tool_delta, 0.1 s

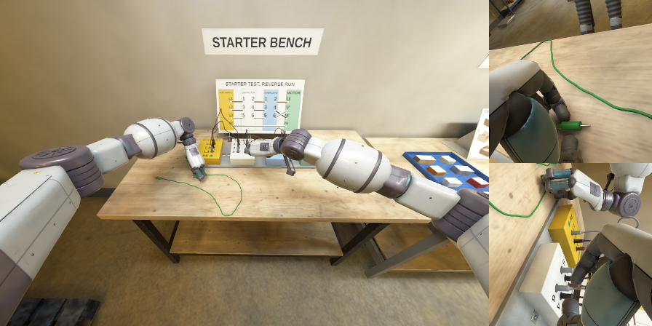R 68 495 607, 3 69 72, -99 -6 10, 11, tips 25 36 133, 26 80 135, 8 54 93. L -242 624 569, -5 100 -4, -65 0 76, 11, tips 24 -36 133, 26 -80 134, 9 -54 93. Base. Head 0 43. Camera 622, 0 68 73, 100 0 0

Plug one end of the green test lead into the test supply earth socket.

R500500500500500500499t500500500i500500500m500500501 L500500502500500500497t500497500i500502501m500500500 B500500500 E501500
